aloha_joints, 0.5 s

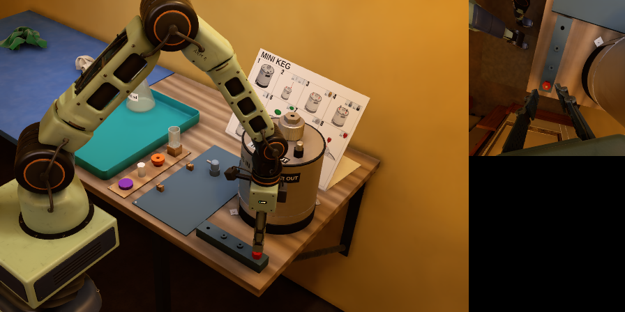R joints 40 37 1 113 -1 30 22, 376 -282 879, 0 0 -100, 86 50 0, 42. Torso joints 401. Base. Camera -428 -765 1813, 65 46 -60, 60 -79 5
[0.693, 0.639, 0.012, 1.977, -0.019, 0.528, 0.378, 0.31, 0.401, 0.000, 0.000, 0.000]

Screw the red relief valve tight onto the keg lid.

[0.700, 0.718, 0.015, 1.979, -0.013, 0.442, 0.367, 0.24, 0.401, 0.000, 0.000, 0.000]
